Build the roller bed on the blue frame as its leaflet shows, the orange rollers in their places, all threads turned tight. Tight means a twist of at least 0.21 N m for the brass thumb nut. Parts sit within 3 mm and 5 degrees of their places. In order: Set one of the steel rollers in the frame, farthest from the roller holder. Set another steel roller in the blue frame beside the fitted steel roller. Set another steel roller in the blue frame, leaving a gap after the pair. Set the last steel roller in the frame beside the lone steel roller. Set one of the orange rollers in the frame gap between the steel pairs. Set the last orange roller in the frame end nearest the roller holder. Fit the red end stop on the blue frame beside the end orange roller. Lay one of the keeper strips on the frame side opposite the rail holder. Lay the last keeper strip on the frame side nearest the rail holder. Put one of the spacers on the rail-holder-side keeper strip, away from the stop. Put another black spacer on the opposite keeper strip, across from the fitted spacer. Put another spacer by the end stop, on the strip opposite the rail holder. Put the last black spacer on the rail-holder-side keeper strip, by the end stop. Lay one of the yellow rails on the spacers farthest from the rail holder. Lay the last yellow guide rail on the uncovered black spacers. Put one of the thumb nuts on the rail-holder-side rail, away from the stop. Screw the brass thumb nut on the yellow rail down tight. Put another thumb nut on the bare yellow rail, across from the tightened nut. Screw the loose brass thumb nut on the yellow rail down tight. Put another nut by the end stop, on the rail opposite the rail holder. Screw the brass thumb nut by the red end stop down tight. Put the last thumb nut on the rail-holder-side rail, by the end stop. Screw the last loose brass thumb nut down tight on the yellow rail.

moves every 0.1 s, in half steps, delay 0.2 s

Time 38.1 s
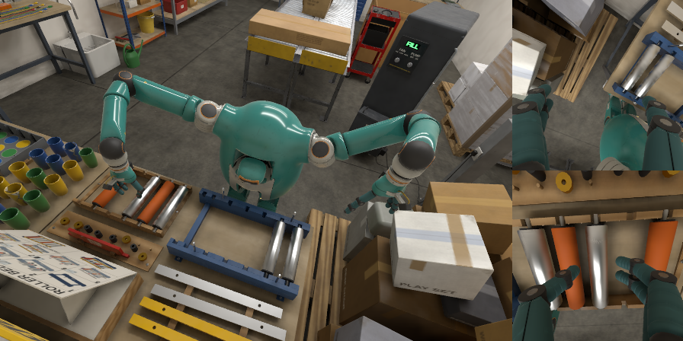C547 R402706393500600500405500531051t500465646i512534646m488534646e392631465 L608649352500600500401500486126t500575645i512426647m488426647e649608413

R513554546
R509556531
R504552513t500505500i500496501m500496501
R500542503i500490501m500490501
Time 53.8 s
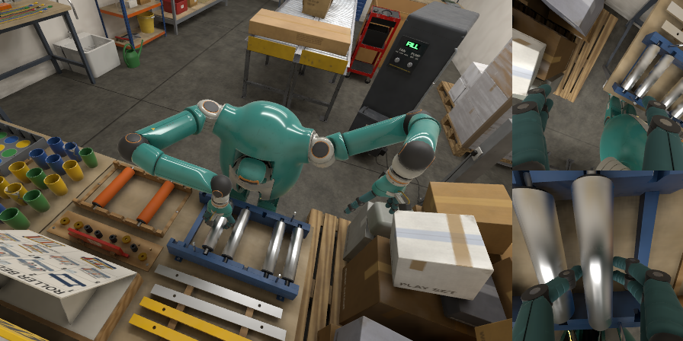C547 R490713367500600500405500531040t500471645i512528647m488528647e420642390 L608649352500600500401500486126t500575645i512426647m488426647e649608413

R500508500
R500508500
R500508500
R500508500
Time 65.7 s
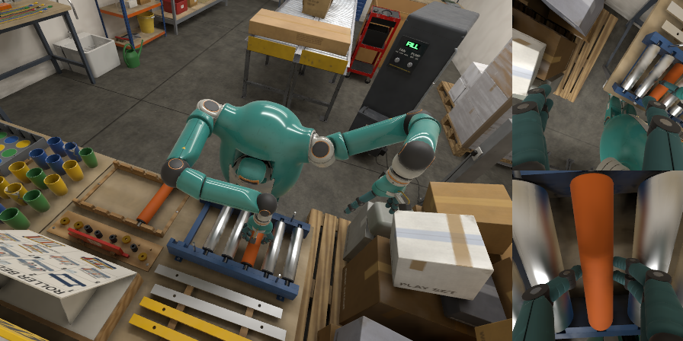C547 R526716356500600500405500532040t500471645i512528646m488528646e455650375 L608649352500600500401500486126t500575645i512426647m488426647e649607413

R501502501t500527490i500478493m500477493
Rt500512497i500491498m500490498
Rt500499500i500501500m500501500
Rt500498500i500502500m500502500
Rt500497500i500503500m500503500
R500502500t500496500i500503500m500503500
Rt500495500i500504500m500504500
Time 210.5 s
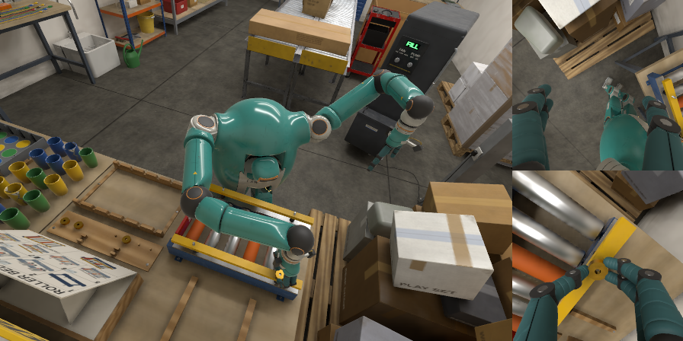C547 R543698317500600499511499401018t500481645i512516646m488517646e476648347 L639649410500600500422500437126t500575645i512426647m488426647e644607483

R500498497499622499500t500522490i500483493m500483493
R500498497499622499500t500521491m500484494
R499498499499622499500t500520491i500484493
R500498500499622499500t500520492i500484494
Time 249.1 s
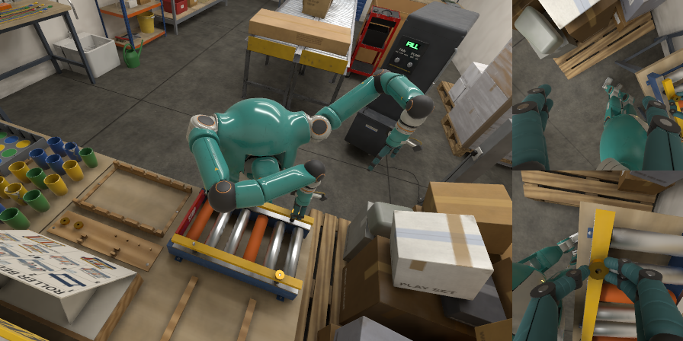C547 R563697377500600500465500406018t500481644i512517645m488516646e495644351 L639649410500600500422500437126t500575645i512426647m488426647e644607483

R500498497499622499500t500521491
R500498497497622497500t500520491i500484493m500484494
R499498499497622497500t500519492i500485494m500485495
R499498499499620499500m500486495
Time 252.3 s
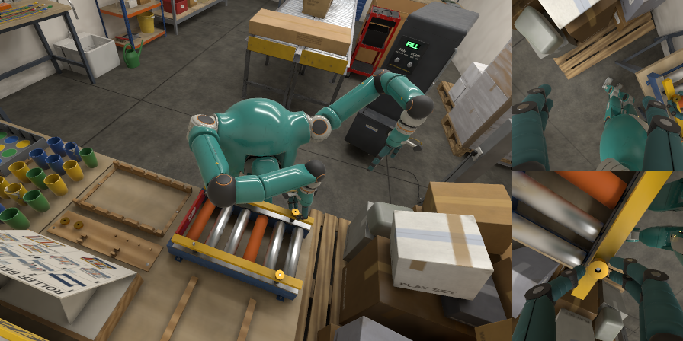C547 R563697377500600500453500588034t500474645i512525647m488524646e494639351 L639649410500600500422500437126t500575645i512426647m488426647e644607483

R501500501501378501500
R500500500501380501500
R500500500501378501500
R500500500501378501500
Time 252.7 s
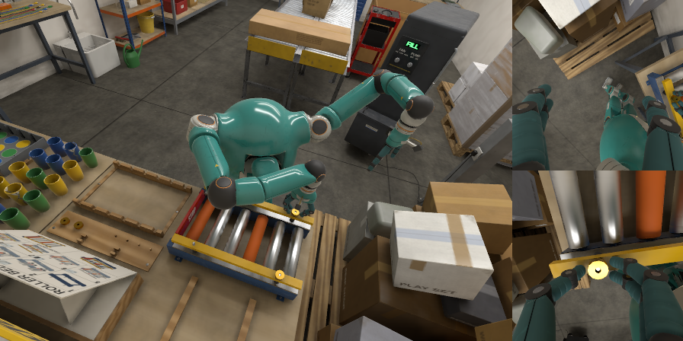C547 R563697377500600500402500519034t500474645i512525647m488524646e494641351 L639649410500600500422500437126t500575645i512426647m488426647e644607483

R500500500500376503500
R500500500500378503500
R500502500501378501500
R500502500503378503500
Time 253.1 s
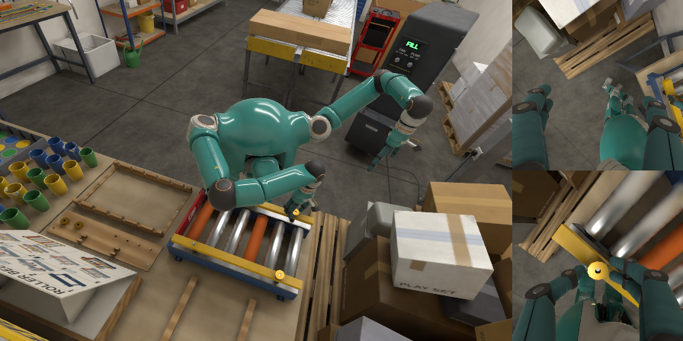C547 R563697377500600499424499435034t500474645i512525647m488524646e495643351 L639649410500600500422500437126t500575645i512426647m488426647e644607483

R500500500501378501500
R500500500501378501500
R500500500501378501500
R500500500501378501500
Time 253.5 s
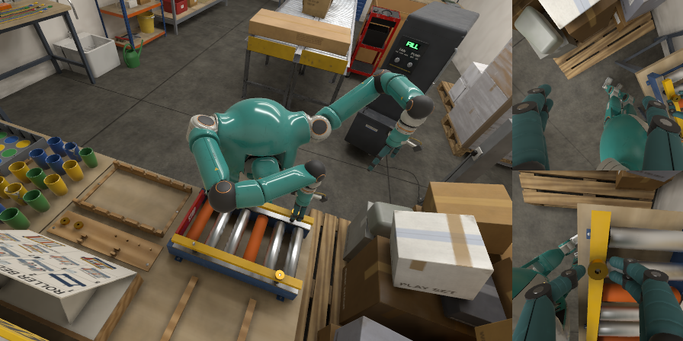C547 R563697377500600500503500400034t500474645i512525647m488524646e494644351 L639649410500600500422500437126t500575645i512426647m488426647e644607483

R500500500501378501500t500501500i500499500
R500500500500378503500t500505500i500495500m500496500
R500500500500378503500
R500500500501378501500t500505500i500495500
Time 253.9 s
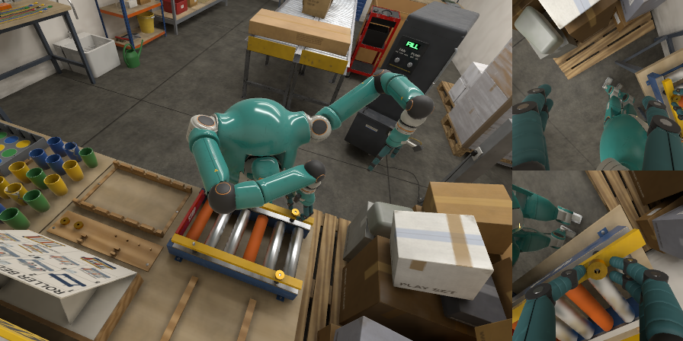C547 R563697377500600499580500440032t500475645i512524647m488524646e495646351 L639649410500600500422500437126t500575645i512426647m488426647e644607483

R500500500501378501500t500499500i500495500m500496500
R500500500501440501500i500496500m500496501
R501500499500536500500
R501500499499600499500t500511497i500494498m500495498
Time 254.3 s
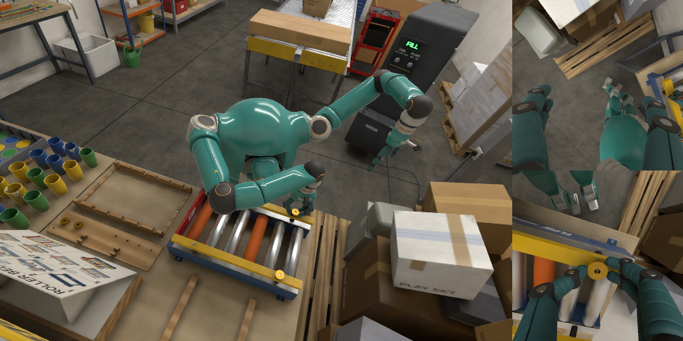C547 R563697377500600500600500509025t500477646i512518647m488519646e495646351 L639649410500600500422500437126t500575645i512426647m488426647e644607483

R500500500499618499500t500522492i500487495m500487495
R500500500499620499500t500530486i500480491m500482491
R500500500499622499500t500522491i500484494m500487495
R501500499499622499500t500517493i500487495m500490496
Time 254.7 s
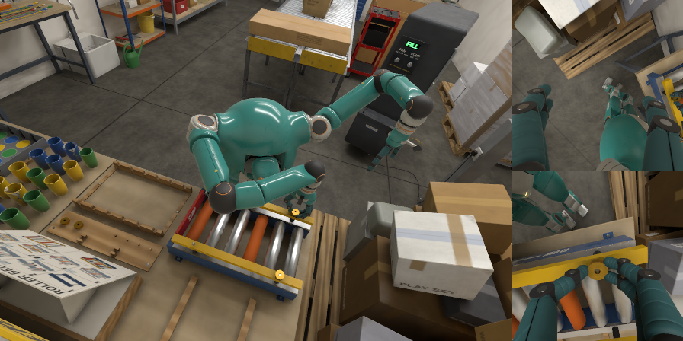C547 R563697377500600500576500435019t500480645i512516646m488516646e495645351 L639649410500600500422500437126t500575645i512426647m488426647e644607483

R501498499499622499500t500517493i500486495
R501498499497622497500t500513495i500490496m500493497
R500498500497622497500t500515494i500488495m500491496
R500498500499622499500t500514495i500489496m500492497
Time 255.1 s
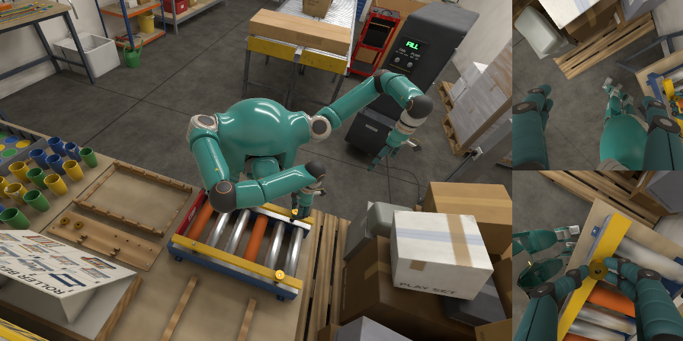C547 R563697377500600500498500400019t500480645i512516646m488517646e495644351 L639649410500600500422500437126t500575645i512426647m488426647e644607483

R500498500499622499500t500513495i500489496
R500498500499622499500
R500498500497622497500
R500498500497622497500
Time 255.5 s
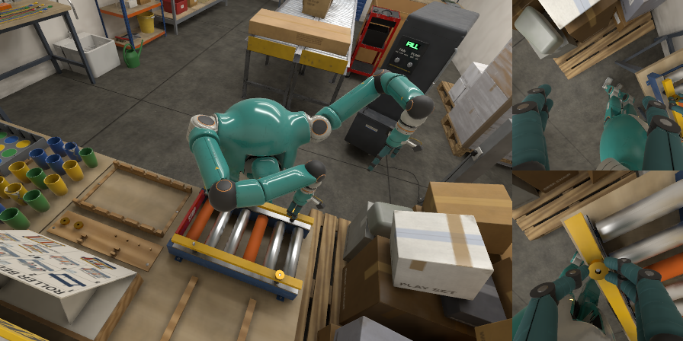C547 R563697377499600500420499440019t500480645i512517646m488517646e495643351 L639649410500600500422500437126t500575645i512426647m488426647e644607483

R500498500499622499500
R500498500500620497500
R500498500499622499500
R500498500499622499500
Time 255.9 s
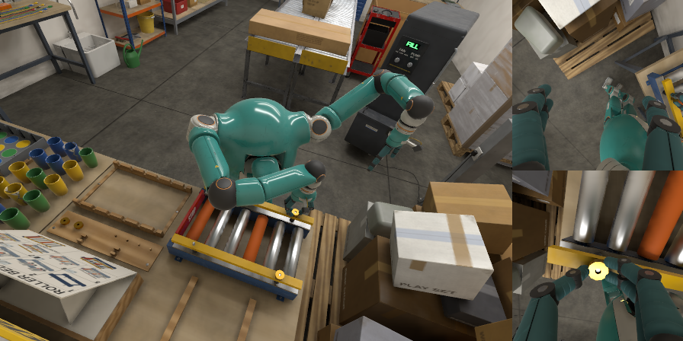C547 R563697377500600500403500524019t500480645i512517646m488517646e494641351 L639649410500600500422500437126t500575645i512426647m488426647e644607483

R500498500499620499500
R500498500499622499500
R501498501499622499500
R501498501497622497500
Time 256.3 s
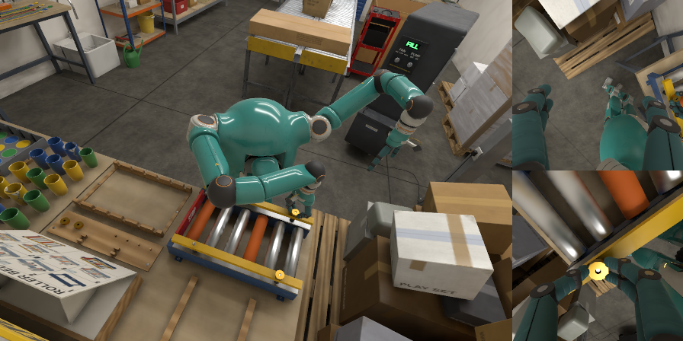C547 R563697377500600500458500591019t500480645i512517646m488517646e494638351 L639649410500600500422500437126t500575645i512426647m488426647e644607483

R501498501497620497500i500488495
R501498501499620499500t500507498i500494498m500496499
R501498499499622499500t500500499i500501500m500501500e500494500
R501498499499560499500t500499500i500502500m500502500
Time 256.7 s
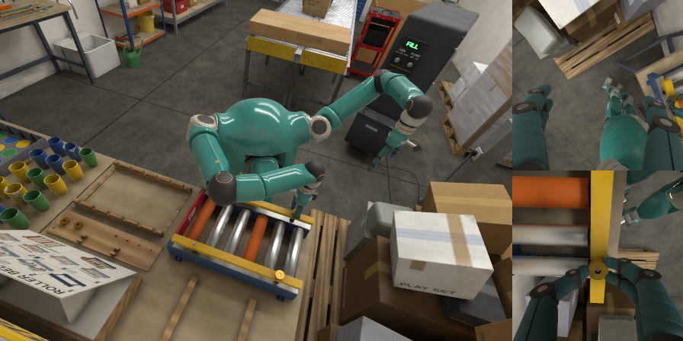C547 R563697377500600500544501590020t500480645i512517646m488517646e494636352 L639649410500600500422500437126t500575645i512426647m488426647e644607483

R501498499500466500500t500498500i500503500m500503500
R500498500501400501500t500497500i500504500m500504500
R500502500501380501500t500497500m500504500
R500502500501378501500t500497500
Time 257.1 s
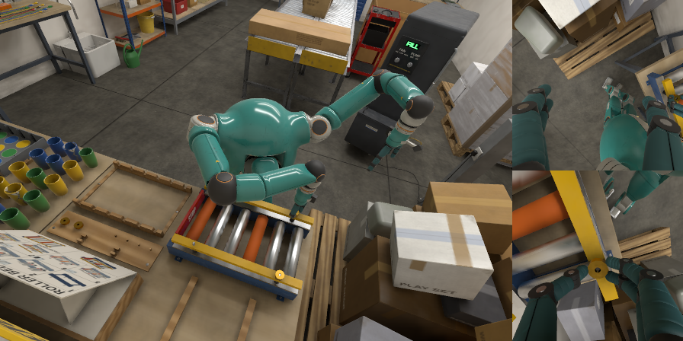C547 R563697377500600499538501592026t500477645i512520646m488520646e494637352 L639649410500600500422500437126t500575645i512426647m488426647e643607483

R500500500501378501500t500499500i500503500m500502500
R499500501500378503500i500503500m500502501
R500500503500378503500t500499500m500502501
R501500501501378501500m500502501
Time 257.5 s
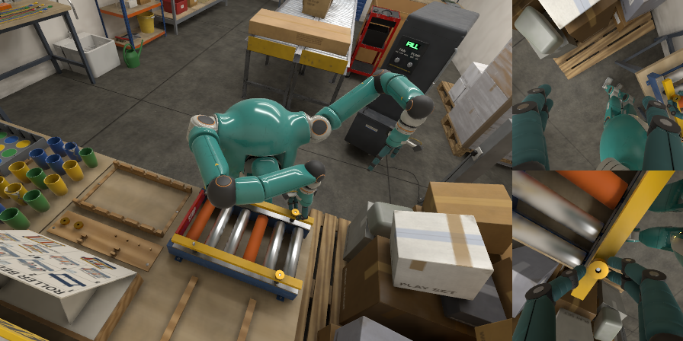C547 R563697377500600499452501588031t500475645i512523646m488523646e494640351 L639649410500600500422500437126t500575645i512426647m488426647e643607483

R501500499501378501500
R499502499501378501500m500501500
R500500500500378503500
R500500500500378503500
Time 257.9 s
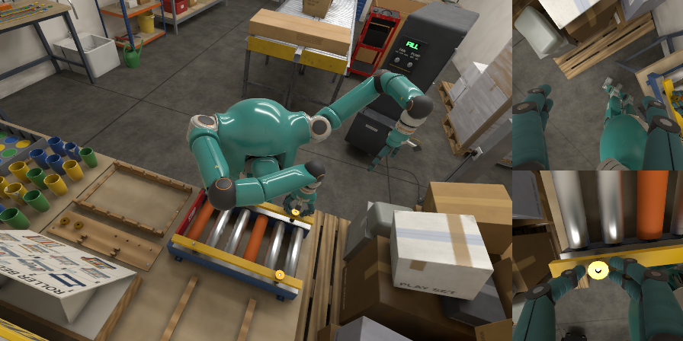C547 R563697377500600500401500517033t500474645i512525647m488524647e494642351 L639649410500600500422500437126t500575645i512426647m488426647e643607483

R500500500501378501500
R500500500503380503500
R500500500501380501500
R500500500501378501500
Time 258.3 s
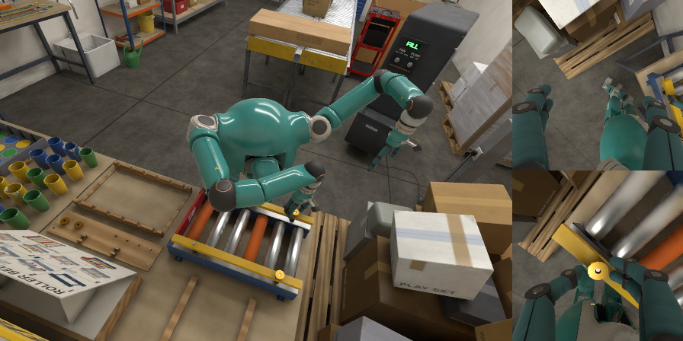C547 R563697377500600500424500434034t500474645i512525647m488525647e494643351 L639649410500600500422500437126t500575645i512426647m488426647e643607483

R500500500501378501500
R500500500501378501500
R500500500501378501500
R500500500501378501500
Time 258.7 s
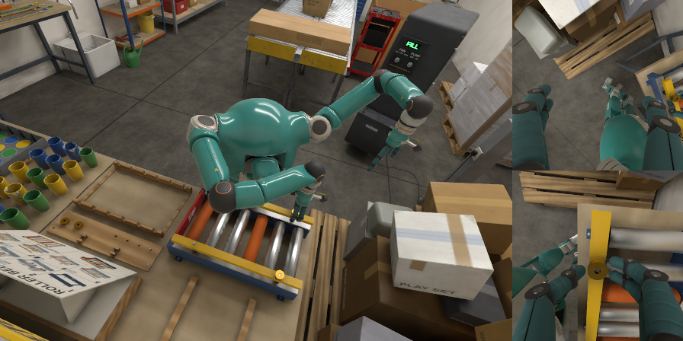C547 R563697377500600500504500400034t500474645i512525647m488525647e495645351 L639649410500600500422500437126t500575645i512426647m488426647e643607483

R500500500501378501500
R500502500500378503500
R501502501500378503500i500499500m500499500
R500500500501378501500t500504500i500495500m500495500
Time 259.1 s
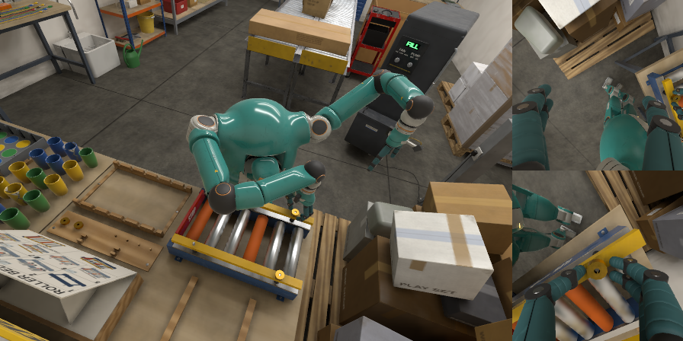C547 R563697377500600500580500440034t500474645i512525647m488525647e495646351 L639649410500600500422500437126t500575645i512426647m488426647e643607483

R500500500501380501500
R499500499501410501500t500504500i500495500m500495500
R500500500501456501500t500504500i500495500m500495500
Rt500503499i500498499m500497499
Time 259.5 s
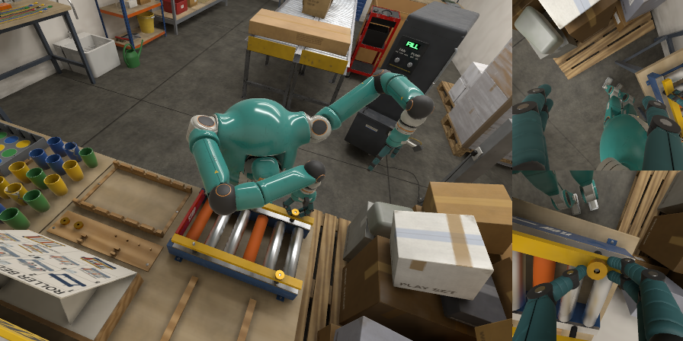C547 R563697377500600500599500517026t500477645i512520647m488520647e495647351 L639649410500600500422500437126t500575645i512426647m488426647e643607483

Rt500513496i500491497m500491497
Rt500522490i500485493m500484493
R500500500499532499500t500525488i500483493m500482492
R501498501499580499500t500525488i500482493m500481492
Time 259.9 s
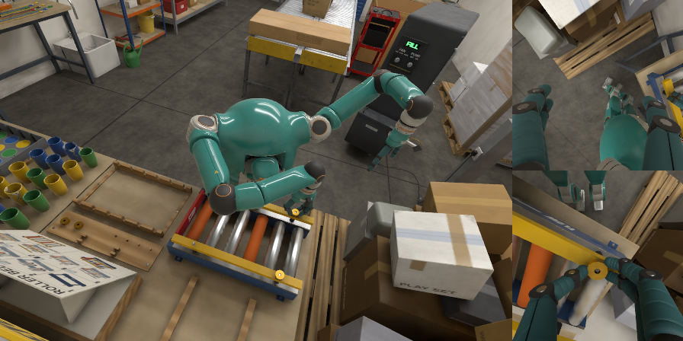C547 R563698377500600500598500522020t500480645i512516645m488517646e495647351 L639649410500600500422500437126t500575645i512426647m488426647e643607483

R503498500499610499500t500524489i500483494m500482493
R503498500499620499500t500525489
R503498500499620499500
R503498500499620499500
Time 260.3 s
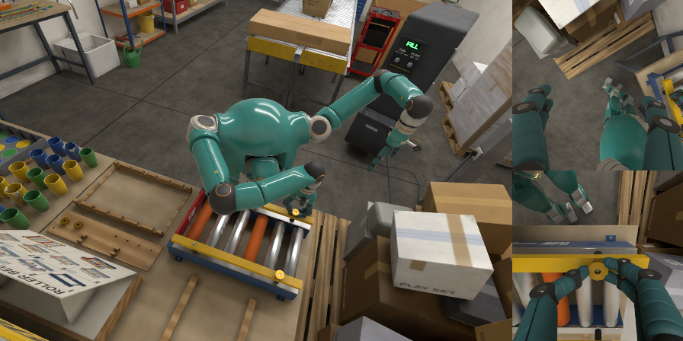C547 R563698377500600500588500453018t500481644i512516645m488516645e495646351 L639649410500600500422500437126t500575645i512426647m488426647e643607483

R501498499497622497500t500523489m500483493
R501498499497624497500t500522490i500484494
R501498499499622499500t500521491i500485494m500484494
R501498499500622497500
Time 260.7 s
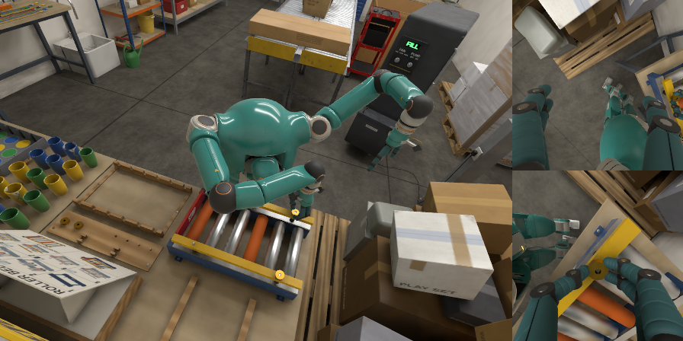C547 R563698377500600499519499402018t500481644i512516646m488516646e495645351 L639649410500600500422500437126t500575645i512426647m488426647e643607483

R501498499497620497500t500520491m500485494
R501498499499622499500i500486494
R501498499499622499500
R500498500499622499500t500519492i500486495
